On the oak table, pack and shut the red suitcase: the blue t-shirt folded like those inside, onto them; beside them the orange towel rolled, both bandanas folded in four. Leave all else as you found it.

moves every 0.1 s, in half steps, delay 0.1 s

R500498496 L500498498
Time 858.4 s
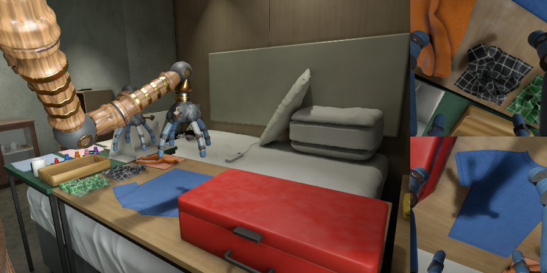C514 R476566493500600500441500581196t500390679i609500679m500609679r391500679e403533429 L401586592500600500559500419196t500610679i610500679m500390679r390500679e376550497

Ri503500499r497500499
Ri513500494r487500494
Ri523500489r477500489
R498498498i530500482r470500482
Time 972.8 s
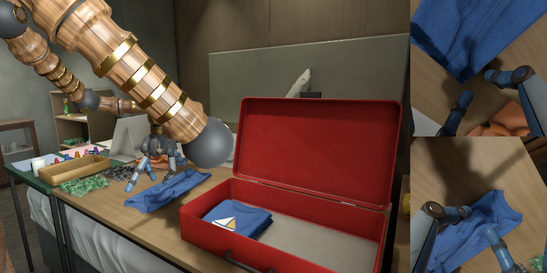C514 R451592478492600505419491557035t500473679i646500658m500527679r354500657e495533378 L465608571500600499442500419034t500527679i646500658m500473679r354500657e367521538

L504528504
L506526504
L514520493500500500500
L521512483
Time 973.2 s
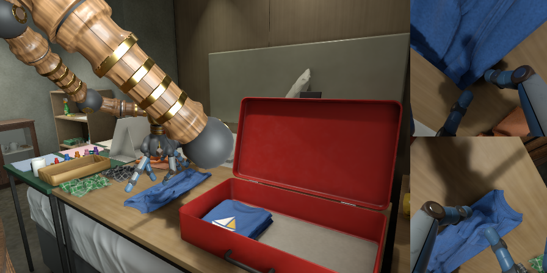C514 R451592478492600505419491557035t500473679i646500658m500527679r354500657e495533378 L467614572500600499442499419034t500527679i646500658m500473679r354500657e371521537

L525506479
L525502477
L525500479
L523502481
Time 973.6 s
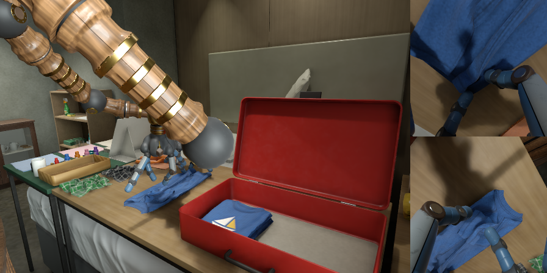C514 R451592478492600505419491557035t500473679i646500658m500527679r354500657e495533378 L472616568500600499442499418034t500527679i646500658m500473679r354500657e376521535

L515500487
hold
hold
hold
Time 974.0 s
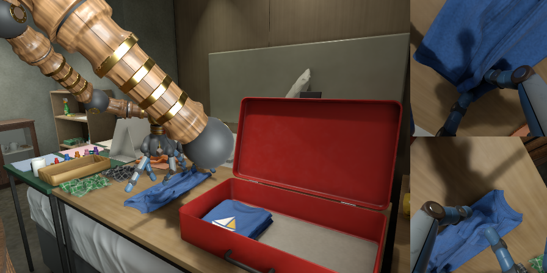C514 R451592478492600505419491557035t500473679i646500658m500527679r354500657e495533378 L474616566500600499442500418034t500527679i646500658m500473679r354500657e377521535

hold
L510498490
L523498481
L527498477
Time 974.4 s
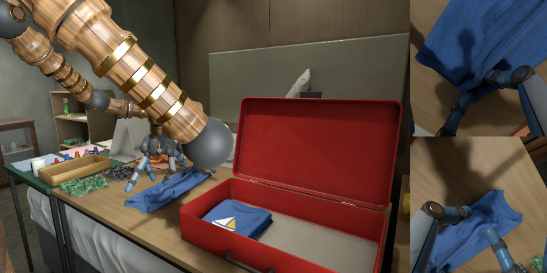C514 R451592478492600505419491557035t500473679i646500658m500527679r354500657e495533378 L477616565500600499442500418034t500527679i646500658m500473679r354500657e380521534

L527496479
L527496481e534488498
L525496479
L523494477
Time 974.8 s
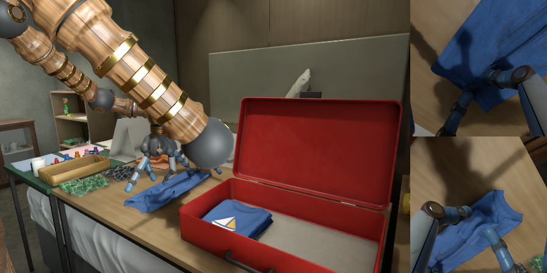C514 R451592478492600505419491557035t500473679i646500658m500527679r354500657e495533378 L483616561500600500442500418034t500527679i646500658m500473679r354500657e385520533

L521492473
L517486475
L513478477
L509472480
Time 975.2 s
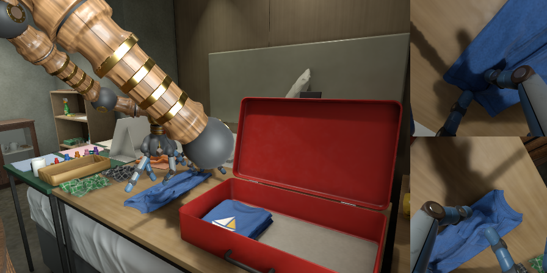C514 R451592478492600505419491557035t500473679i646500658m500527679r354500657e495533378 L487613556500600500442500418034t500527679i646500658m500473679r354500657e387520532

L505470484
L499468488
L494468490
L490468490e494490510
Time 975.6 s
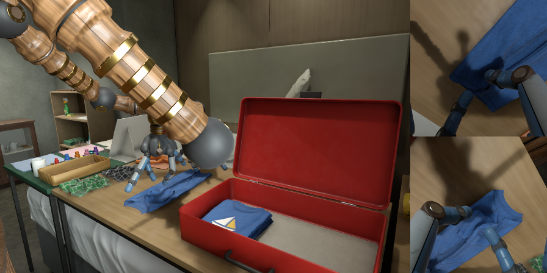C514 R451592478492600505419491557035t500473679i646500658m500527679r354500657e495533378 L487607554500600500442500418034t500527679i646500658m500473679r354500657e385519534

L484470491
L480472491
L478474489
L478476489
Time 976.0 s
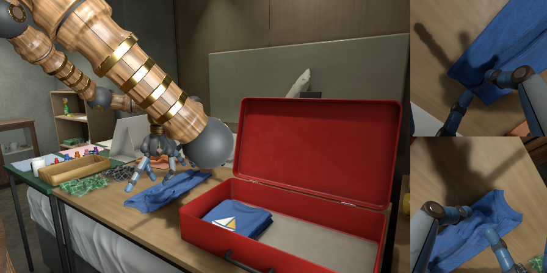C514 R451592478492600505419491557035t500473679i646500658m500527679r354500657e495533378 L483601552501600500442500418034t500527679i646500658m500473679r354500657e380519536

L476478491
L474478491
L472480493
L474482493
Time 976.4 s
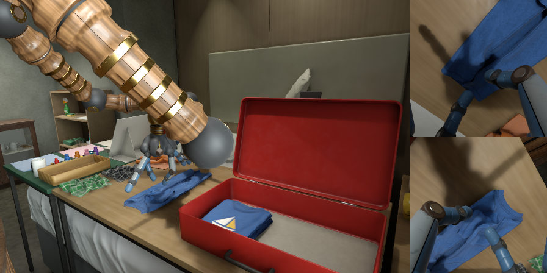C514 R451592478492600505419491557035t500473679i646500658m500527679r354500657e495533378 L478596550501600500442500419034t500527679i646500658m500473679r354500657e374520536

L478484495
L484488495e494494508
L488492497
hold
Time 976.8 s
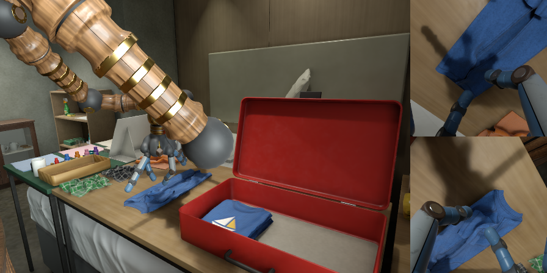C514 R451592478492600505419491557035t500473679i646500658m500527679r354500657e495533378 L474594550500600500442500418034t500527679i646500658m500473679r354500657e370520538

hold
hold
R500500496 L500498494
R500500492500502500500 L502496492 B501500502
R501498488 L507498488 B502501504
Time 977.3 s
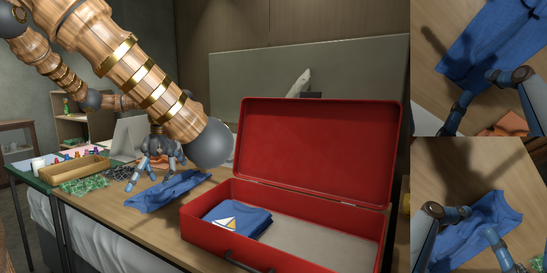C514 R451592478492600505419491558035t500473679i646500658m500527679r354500657e495533378 L474594550500600499442500418034t500527679i646500658m500473679r354500657e370520538

R503498486500502500500 L509498484500502500500 B503501506
R505500484500504500500 L513498479500504500500 B503502507
R507500478 L515498475500504500500 B504502509
R507498474500504498500 L517498471500504500500 B505502511
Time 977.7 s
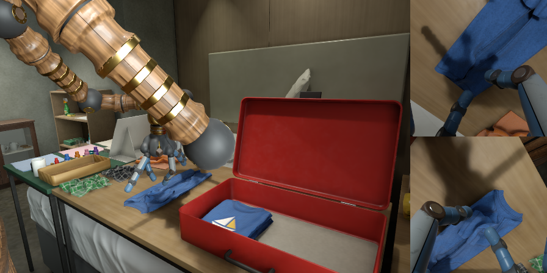C514 R451592478492600505419491558035t500473679i646500658m500527679r354500657e496534378 L474594550500600499442500418034t500527679i646500658m500473679r354500657e370521538

R507498472500504498500 L519498469502506500500 B506502512
R509498470500506500500 L522498465502506500500 B507503513
R509500468498506500500 L524498463500506500500e528494497 B507504515
R510500466498506500500 L526498461500506500500 B507504516
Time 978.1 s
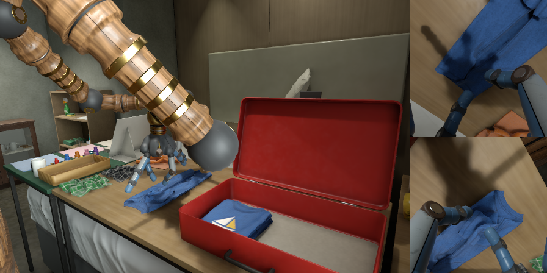C514 R451592478493600505419491558035t500473679i646500658m500527679r354500657e498535380 L475594549500600500442500418034t500527679i646500658m500473679r354500657e370521540

R508498464500506500500 L524498461500506500500 B508503516
R510498464500506500500 L526498457500506500500 B508503517
R512500462500506500500 L528498457500508500500 B508504517
R510500462498508500500 L528498457500508500500 B508504517
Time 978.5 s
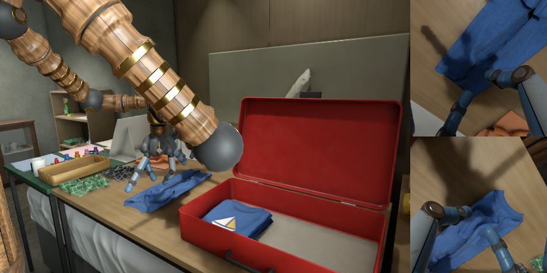C514 R451592478493600505419491558035t500473679i646500658m500527679r354500657e501536381 L474594550499600500442500418034t500527679i646500658m500473679r354500657e371521541

R510498464498508500500 L526498459500506498500e530496495 B508503517
R510498466500506500500 L526498459500506498500 B508503517
R510498466500506500500 L526498461500506500500 B507504516
R508500466498506500500 L524498461500506500500 B507504515
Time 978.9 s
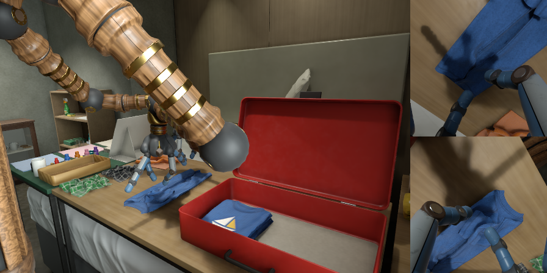C514 R451592478493600506419491558035t500473679i646500658m500527679r354500657e504536383 L475594550500600500442500418034t500527679i646500658m500473679r354500657e370521543

R507500470498506500500 L520498465500506500500 B507503514
R507498472 L519498469500506500500 B506502513
R507500474500504500500 L519498473500504500500 B505502511
R505500478500504500500 L515498473500504500500 B505502510
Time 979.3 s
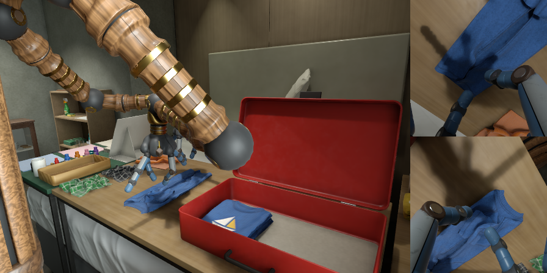C514 R451592478493600505419491557035t500473679i646500658m500527679r354500657e507536384 L475594550499600500442500418034t500527679i646500658m500473679r354500657e371521544

R505498482500504500500 L511498478e516494501 B504502508
R505498486 L509498484500502498500 B503502507
R502498490 L507498488500502498500 B502501505
L502498492
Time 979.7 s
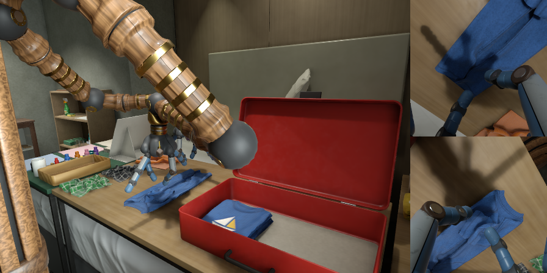C514 R451592478493600505419491558035t500473679i646500658m500527679r354500657e509536386 L474594550500600500442500418034t500527679i646500658m500473679r354500657e370520545

R498500496
hold
hold
hold
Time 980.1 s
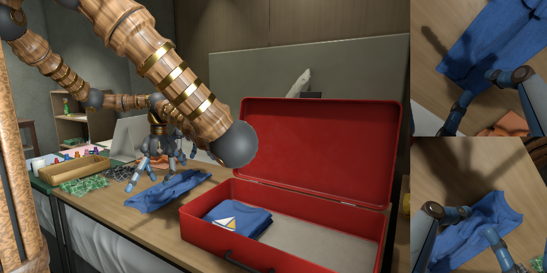C514 R451592477493600505419491557035t500473679i646500658m500527679r354500657e509536385 L475594550500600500442500418034t500527679i646500658m500473679r354500657e370521545

hold
hold
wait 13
R502496496t500498500m500501500 L494498494
R504494492t500493500m500507500 L491498488t500503500m500497500
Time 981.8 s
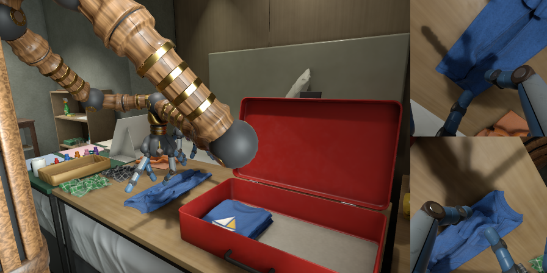C514 R451591477493600505419491557036t500472679i646500658m500528679r354500657e509535385 L474594549500600500442500418034t500527679i646500658m500473679r354500657e370521545

R509492488t500488500m500513500 L485498481
R513488485498500498500t500484500m500517500 L481498475
R517484483t500483500m500518500 L475498467
R521482479498500498500t500485500m500516500 L472500461500502500500
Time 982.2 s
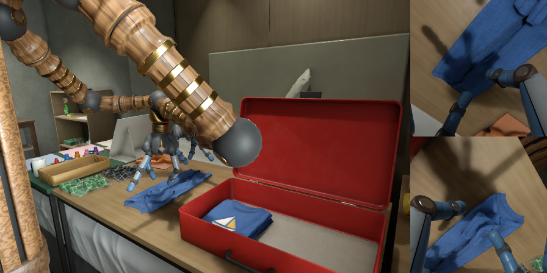C514 R454589475493600505419492557071t500454679i646500658m500545678r354500657e511534383 L471594544500600500442500418040t500530679i646500658m500470679r354500657e366524544

R527482477498500498500 L468502454e476514493
R529480475498500496500 L464500454
R529480475 L464500452
R529480477496500498500 L464502452
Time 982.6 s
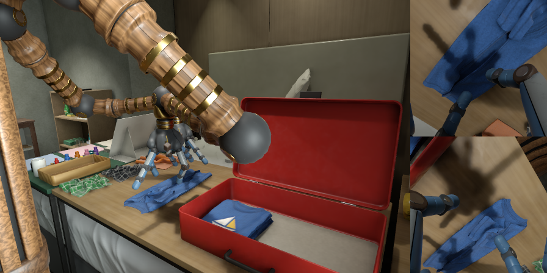C514 R461585469495600504418494557090t500445679i646500658m500555678r354500657e515530377 L463594534501600501442501419040t500530679i646500658m500470679r354500657e359528541

R531480477496500498500 L464502452500502502500
R533480477498500496500e531466487 L464504452e478514489
R533482477498500496500e542450492 L464504452e476512489
R533482477496500498500e537456490 L464504452e477516487
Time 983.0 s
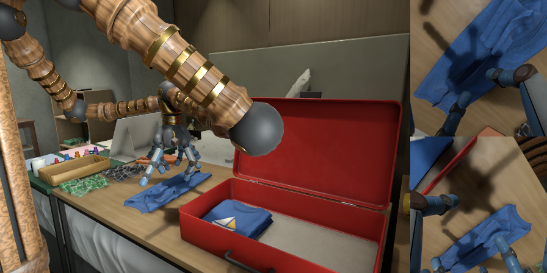C514 R468581465498600502418497558090t500445679i646500658m500555678r354500657e521523374 L456595524501600501441501419040t500530679i646500658m500470679r354500657e352532538

R531482479496500498500 L464504452498502502500e477516485
R533482479 L462504452e477516485
R533482479498500498500 L462504452e477514485
R533484479 L464504452
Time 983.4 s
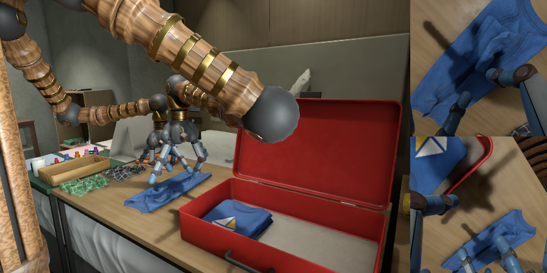C514 R476577460499600500418499558090t500445679i646500658m500555678r354500657e525517369 L448596513500600500440500420040t500530679i646500658m500470679r354500657e346536534

R533484479 L464506454
R533486481 L464510454
R533488483 L464512454500502500500
R531488483 L464512454
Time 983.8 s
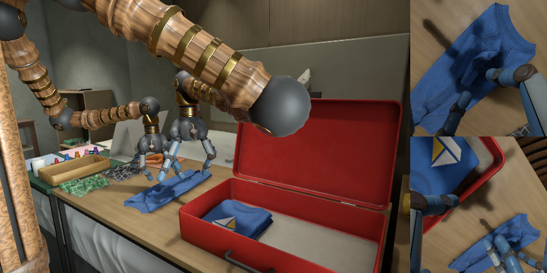C514 R484574456499600500418499558090t500445679i646500658m500555678r354500657e527512362 L441598503500600500440501420040t500530679i646500658m500470679r354500657e340539530

R533488483 L466514454e482506491
R535486484 L466520456
R541486484 L468526460
R545484486500502498500 L471532467
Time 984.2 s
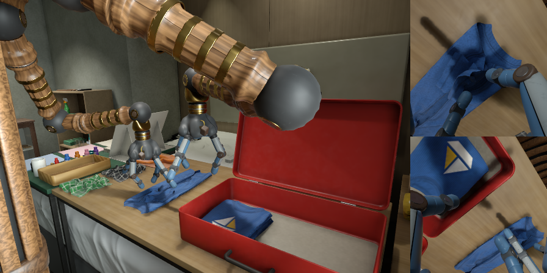C514 R492571453499600500418499558090t500445679i646500658m500555678r354500657e528508355 L434603494500600501440501420040t500530679i646500658m500470679r354500657e335541528

R541484490 L479540475
R534486494 L487544485
R528490497 L492538494
R518492501 L494532498
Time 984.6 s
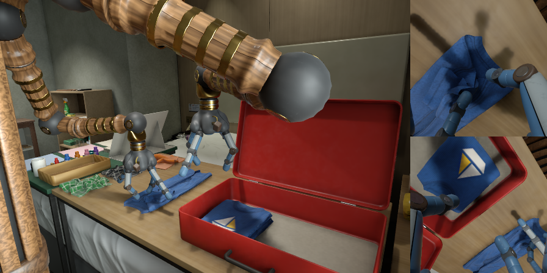C514 R501569451500600500419500558090t500445679i646500658m500555678r354500657e529504351 L431612490500600501440500420040t500530679i646500658m500470679r354500657e333542526

R512492503 L496522498
R508494500 L496514498
L498506498
R498498500 L498502500
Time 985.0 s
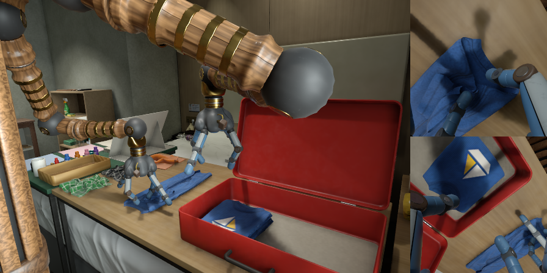C514 R503568451500600500419500558090t500445679i646500658m500555678r354500657e530503351 L431616490500600500440500420040t500530679i646500658m500470679r354500657e333542525

hold
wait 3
R496498500 L496500500
R494498502 L496500502
hold
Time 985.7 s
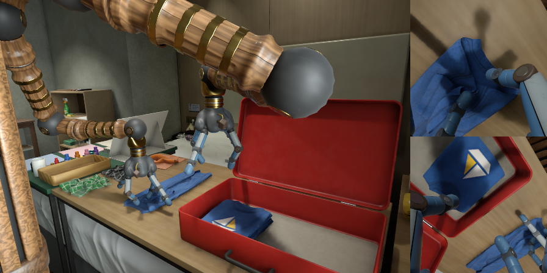C514 R503568452500600500419500558090t500445679i646500658m500555678r354500657e530503351 L430616490500600500440500420040t500530679i646500658m500470679r354500657e332542525

hold
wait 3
L498502500
L498504500
L496504500
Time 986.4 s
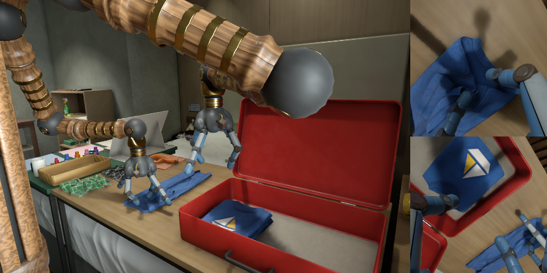C514 R503568452500600500419500558090t500445679i646500658m500555678r354500657e530503352 L430616490500600500440500420040t500530679i646500658m500470679r354500657e332542525

L496504500
L498504500
L498504500
L498504500t500500499
